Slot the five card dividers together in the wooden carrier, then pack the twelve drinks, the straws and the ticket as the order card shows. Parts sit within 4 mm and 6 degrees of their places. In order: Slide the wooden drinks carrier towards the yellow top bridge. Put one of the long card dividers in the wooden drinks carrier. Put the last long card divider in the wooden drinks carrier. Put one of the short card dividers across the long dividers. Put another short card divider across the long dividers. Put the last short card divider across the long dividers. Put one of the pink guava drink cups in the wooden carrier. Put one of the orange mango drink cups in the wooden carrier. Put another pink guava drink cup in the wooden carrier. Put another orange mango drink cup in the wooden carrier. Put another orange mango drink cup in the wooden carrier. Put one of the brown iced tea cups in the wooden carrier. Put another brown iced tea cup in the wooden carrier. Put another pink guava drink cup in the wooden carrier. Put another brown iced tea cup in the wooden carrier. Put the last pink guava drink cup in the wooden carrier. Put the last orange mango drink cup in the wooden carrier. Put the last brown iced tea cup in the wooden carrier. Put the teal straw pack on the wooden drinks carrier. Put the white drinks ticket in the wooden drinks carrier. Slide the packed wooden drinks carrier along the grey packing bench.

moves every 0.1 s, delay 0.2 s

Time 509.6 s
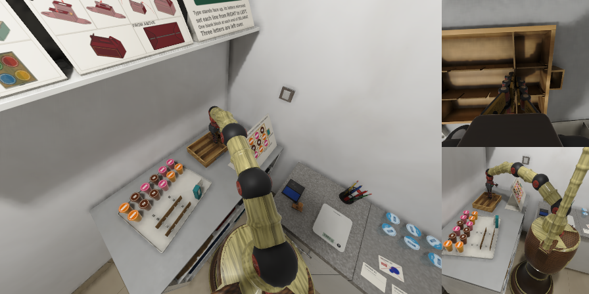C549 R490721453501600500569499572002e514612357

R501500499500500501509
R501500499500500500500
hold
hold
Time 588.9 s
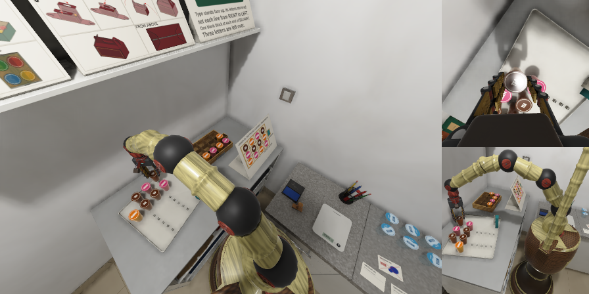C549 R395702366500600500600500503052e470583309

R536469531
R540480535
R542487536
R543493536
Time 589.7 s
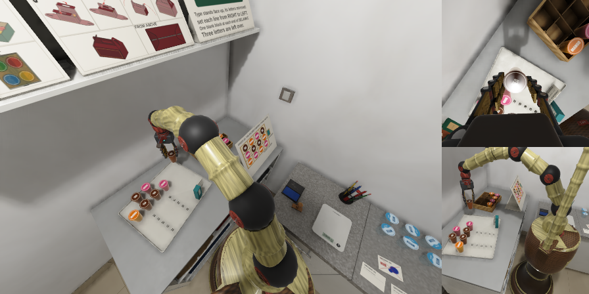C549 R426686394500600499600500503052e488573320

R543499536
R543498537
R544498537
R544499537
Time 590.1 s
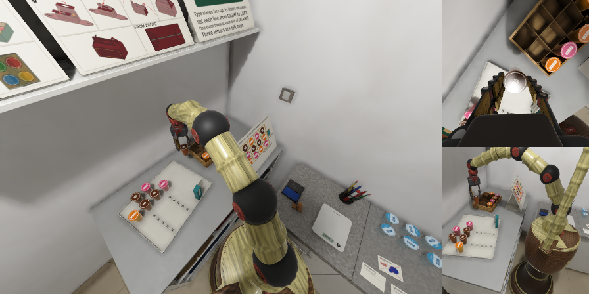C549 R441687407500600499600500503052e494574325

R543499537
R543500536
R543501536
R543502537
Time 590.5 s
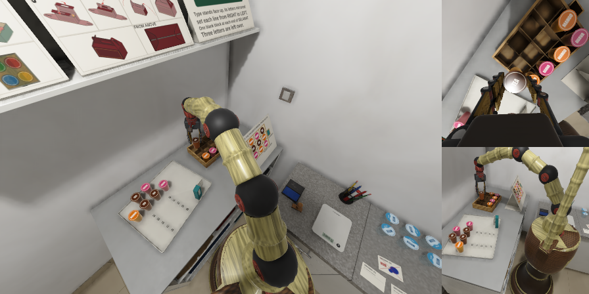C549 R458687423500600499600501503052e501578333

R543504536
R541508534
R536511530
R525513520501500500500
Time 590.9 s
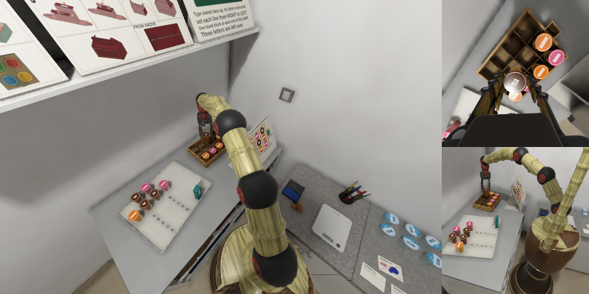C549 R475689438500600499600500503052e509585343

R514513510
R505507502
R502501499
hold
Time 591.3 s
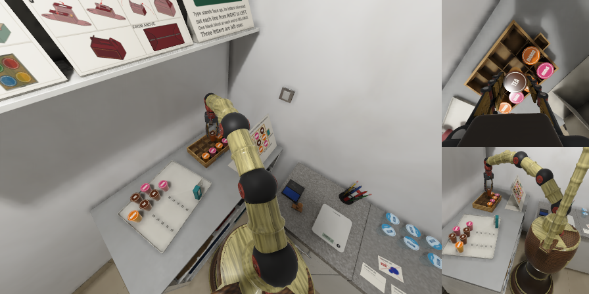C549 R484696446499600499600501503052e513593348

hold
hold
hold
R500498499
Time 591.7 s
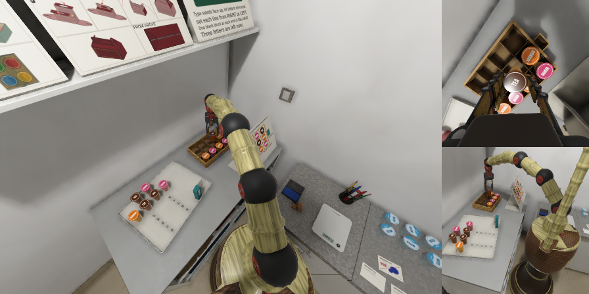C549 R484696446500600500600500503052e513593349

hold
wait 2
R500505498
R500513498
R500523497499500500500
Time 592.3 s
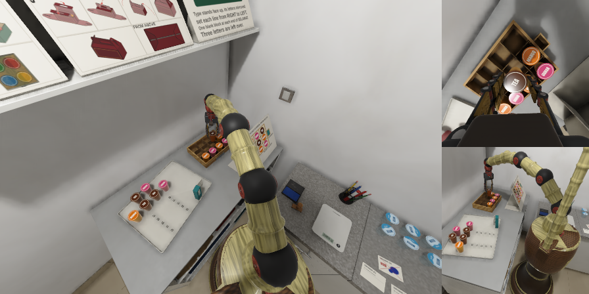C549 R484696446500600500600500503052e513593349

R501527498
R501531498
R501530499
R501524498
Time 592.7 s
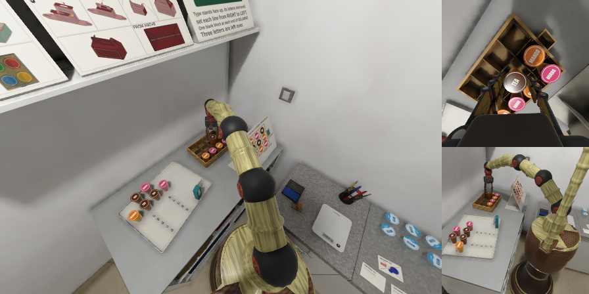C549 R484708446500600499600500503052e512600351

R501515499500500501513
R501506498
hold
hold
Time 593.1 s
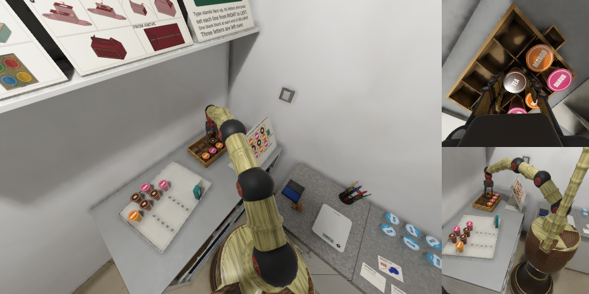C549 R484715446499600498600501503052e512604353

hold
hold
hold
hold
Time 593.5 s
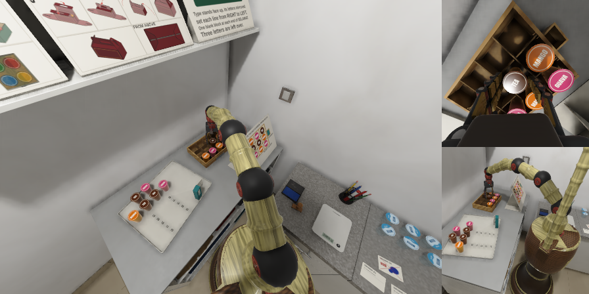C549 R484716446499600498600501503065e512604353

hold
R501498499
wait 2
R501489499
R500479498
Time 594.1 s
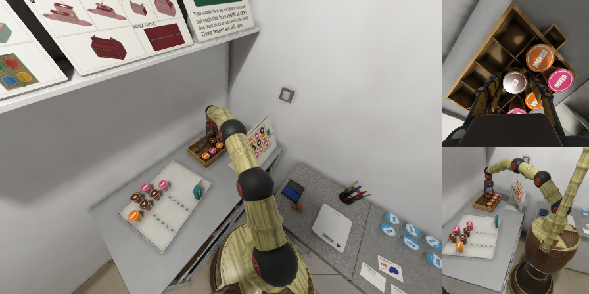C549 R484716446499600498600501503065e512604353

R496464494
R492456487
R483452480
R475459472
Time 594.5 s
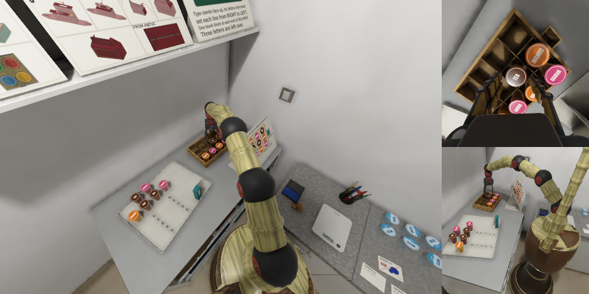C549 R482704443499600499600501503065e512596349

R467471465500500499500
R462482461
R460492458
R460498458
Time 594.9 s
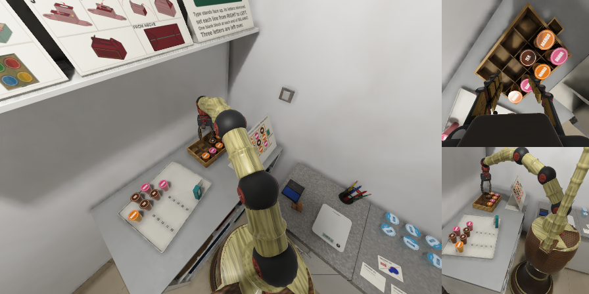C549 R469692431500600500600500503065e506582340

R461502458
R462505458
R461505458
R461505457
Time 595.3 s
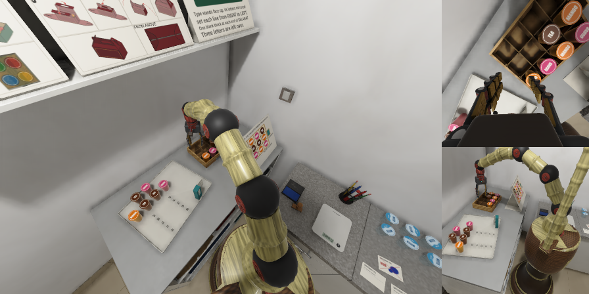C549 R455692416500600500600500503065e501577333

R461504458
R461505457
R461505458
R461505458
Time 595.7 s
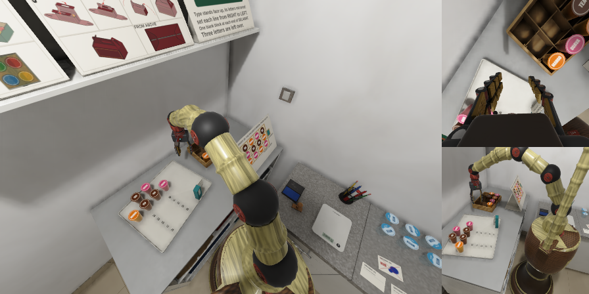C549 R438695399500600499600500503065e494574324

R461505458
R461505458
R461505458
R461505458
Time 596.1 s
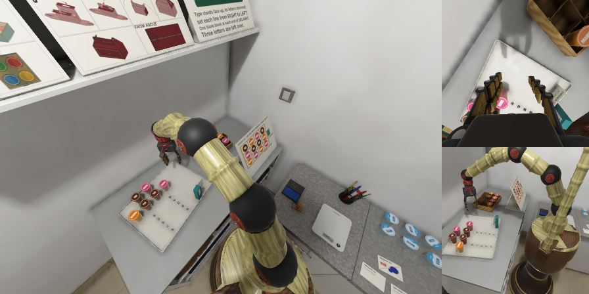C549 R420698380500600499600500503065e483574315

R461504458
R461504458500500501500
R461505458
R461506458
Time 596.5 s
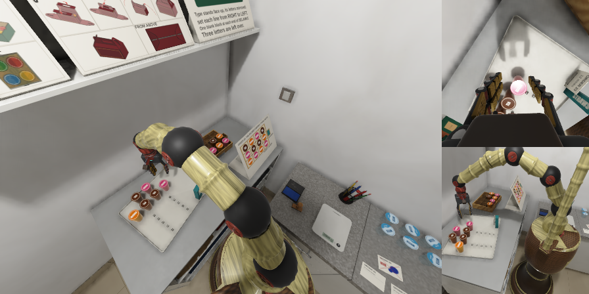C549 R405700365500600499600500503065e477575309

R461506458
R461506459
R464507460
R467507464
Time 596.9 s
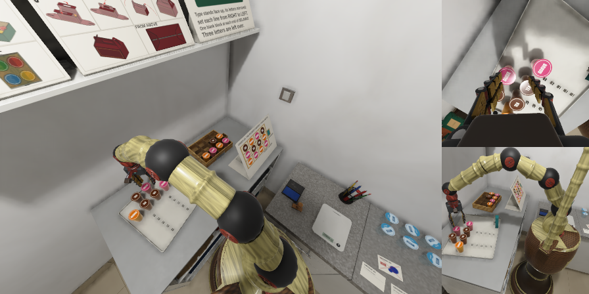C549 R387704346501600500600499503065e466580300

R476508472
R485508482
R494504492
R499500498
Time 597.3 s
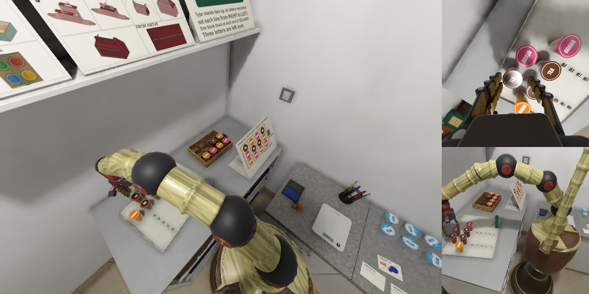C549 R377708335501600500600499503065e460584296

hold
hold
hold
hold
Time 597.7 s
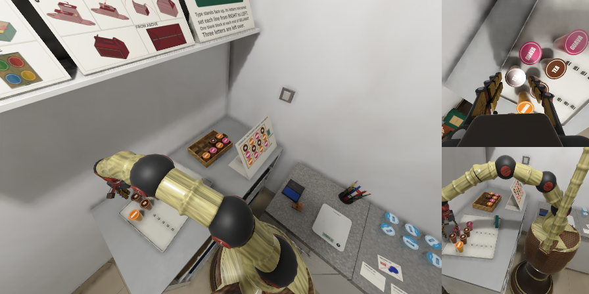C549 R375709334500600499600500503065e459586295

R501505499501500500500
R502512499
R502517499
R501514499
R501508499
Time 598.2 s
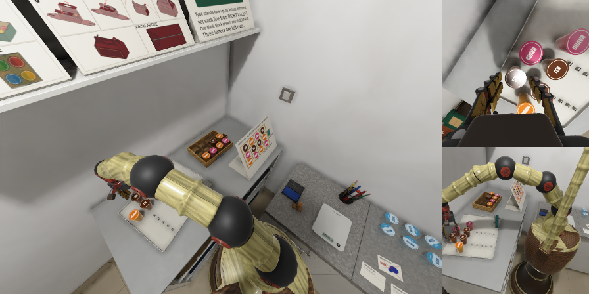C549 R375712334500600500600500503065e458587295

hold
hold
R502498499500500500478
hold
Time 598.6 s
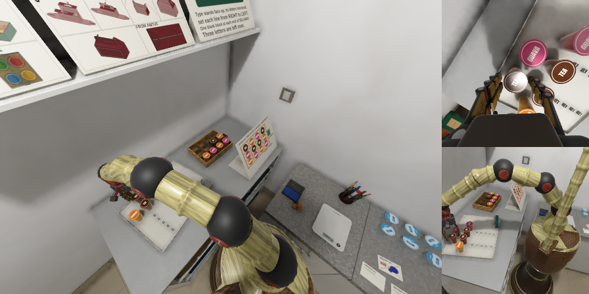C549 R375716334500600500600500503065e457589295

hold
R501497500
hold
hold
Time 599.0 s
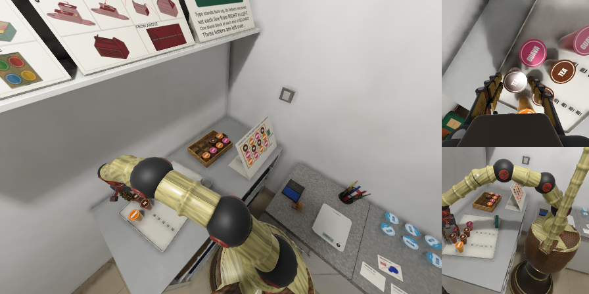C549 R375716334500600500600500503065e457590295

hold
hold
hold
hold
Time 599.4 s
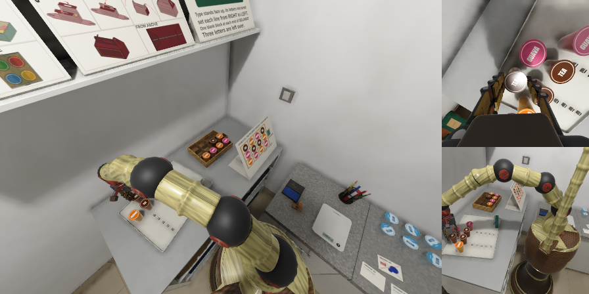C549 R375716334500600500600500503053e457590295

hold
hold
R501490499
R502481499
R503465501
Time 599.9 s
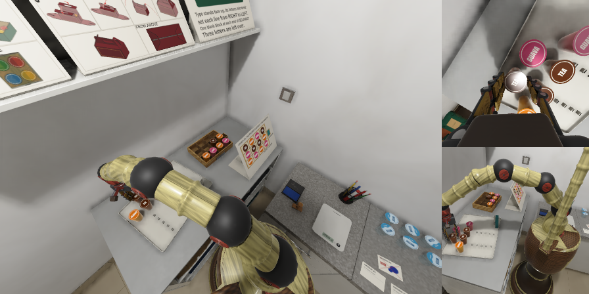C549 R375716334500600500600500503052e457589295

R506455503
R510448509
R516449514
R524456522
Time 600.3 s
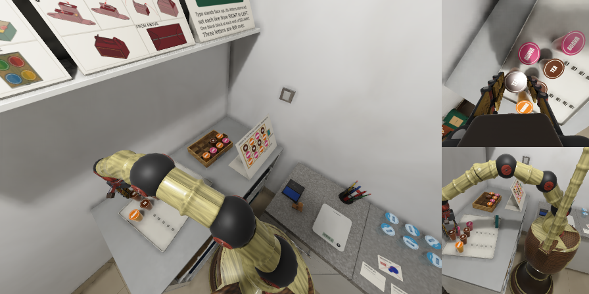C549 R377702335500600500600500503052e463580294

R529463529
R535474535
R538481537
R540490538
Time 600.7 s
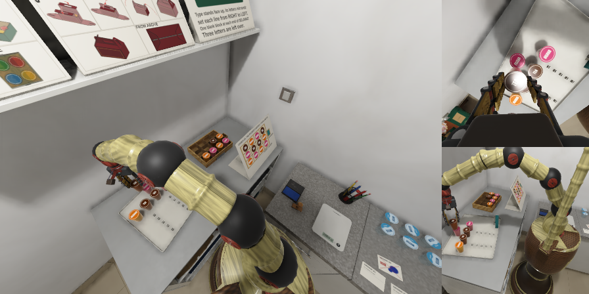C549 R386686345500600500600500503052e471571297

R540495538
R539499539
R540500539
R540501539
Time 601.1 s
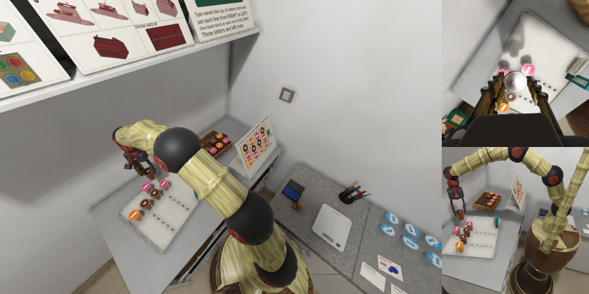C549 R399683359500600500600500503052e478568302

R540500538
R540500538
R540500539
R540500539
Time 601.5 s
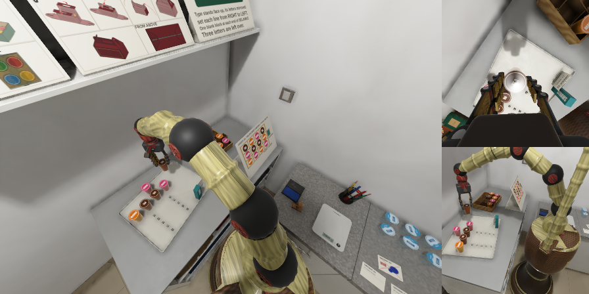C549 R415684375500600499600500503052e485567309

R540500539
R540500539
R540500538
R540500538
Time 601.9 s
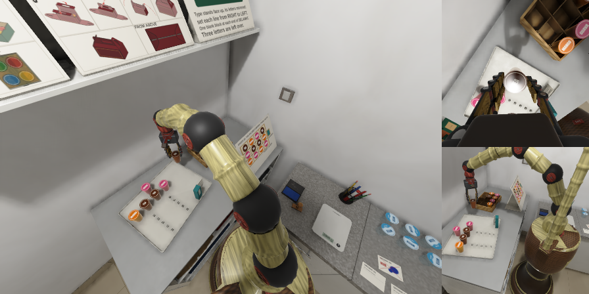C549 R433685393500600499600500503052e493569319

R540500539
R540501539500500499500
R540502539
R540504538
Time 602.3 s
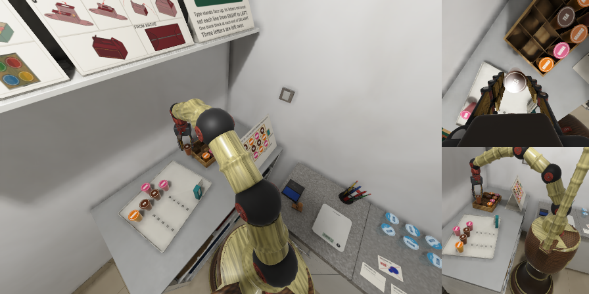C549 R447686408500600499600500503052e498572326

R539505537
R536508535
R532512531
R523514521
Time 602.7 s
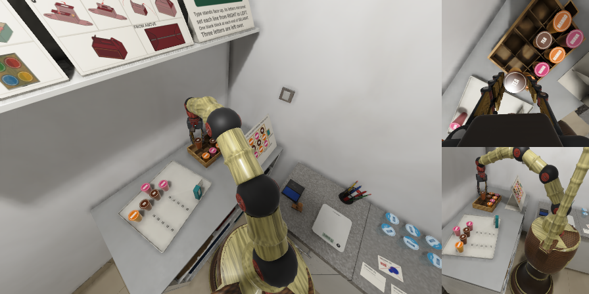C549 R462688424500600499600500503052e504578335

R513513511
R505507502
hold
R501497499
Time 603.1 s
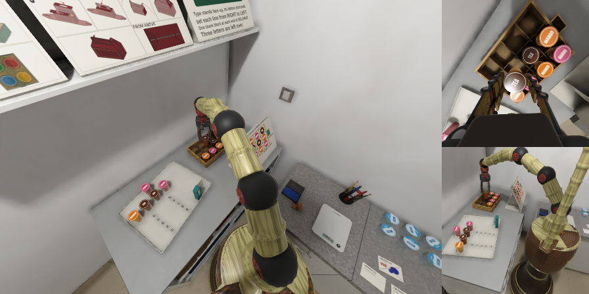C549 R471694433500600499600500503052e507585341

hold
hold
hold
R502505499
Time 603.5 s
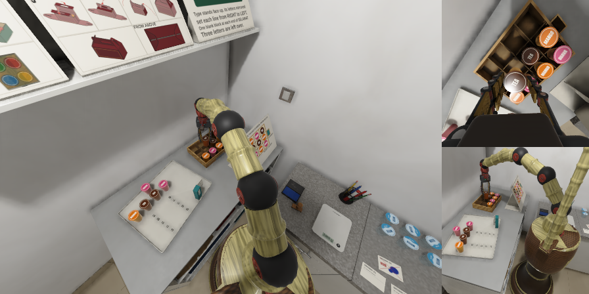C549 R472695434501600499600499503052e507586342

R503513499
R503523498
R502527499
R502531499
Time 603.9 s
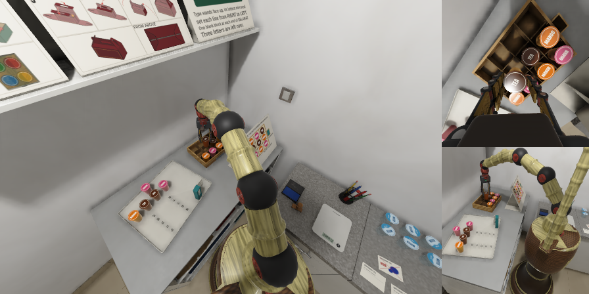C549 R472698434501600499600499503052e507587343

R501531499
R501525499
R501515499501500500513
R502506499
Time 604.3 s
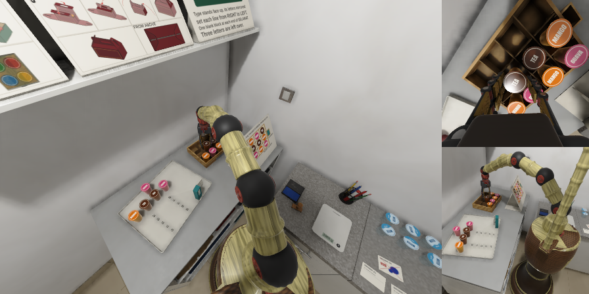C549 R472713433501600499600499503052e506595346

hold
hold
R502502499499500500500
hold
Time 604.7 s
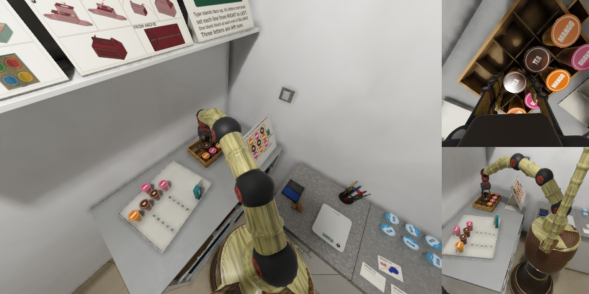C549 R472715434501600500600499503052e506595346

R501497499
hold
hold
hold
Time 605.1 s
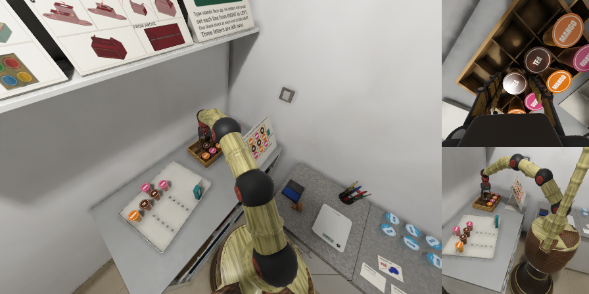C549 R472716433501600499600499503065e506596346

hold
R501490499
R500480497
R495466491
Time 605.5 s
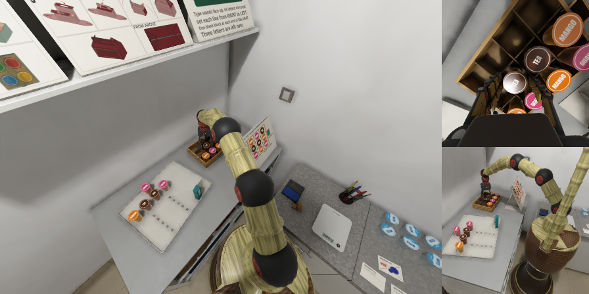C549 R472715433501600499600499503065e506596346

R489461483
R479466472
R471479461
R466492455
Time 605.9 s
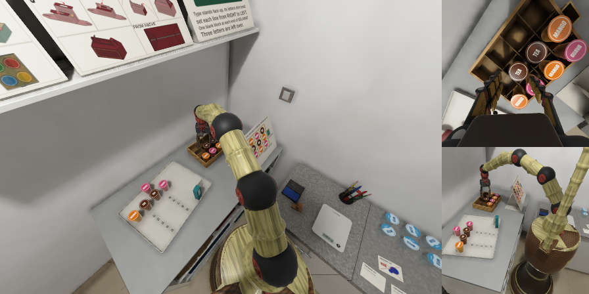C549 R469703429500600500600500503065e505588342

R465499455
R466503455
R466503454
R466502454500500501500
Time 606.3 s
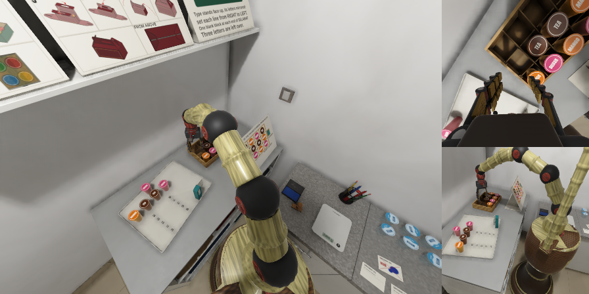C549 R455700412501600500600499503065e500579332

R466502454
R466502455
R465503455
R465503454
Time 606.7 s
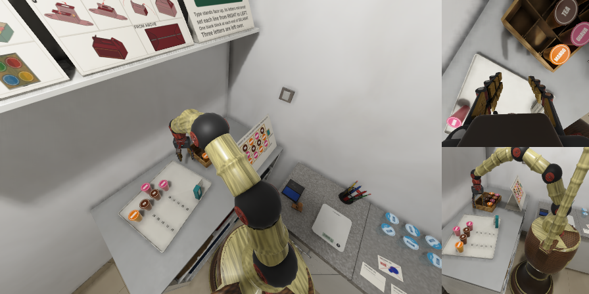C549 R441702393501600500600499503065e493574323

R466503454
R466503454
R467504455
R468505457
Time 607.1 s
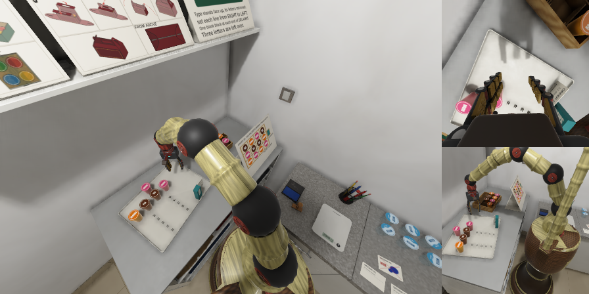C549 R426704375501600500600499503065e486572314

R471506461
R478507471
R487506481
R495503491
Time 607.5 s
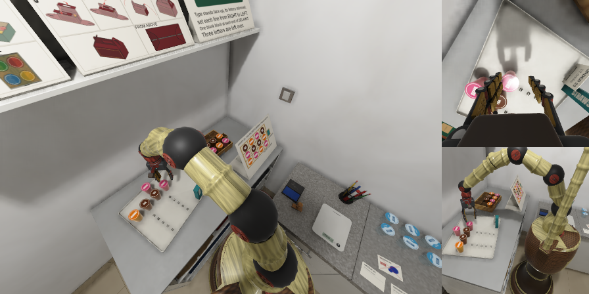C549 R412707357501600500600499503065e478573305

hold
hold
hold
hold
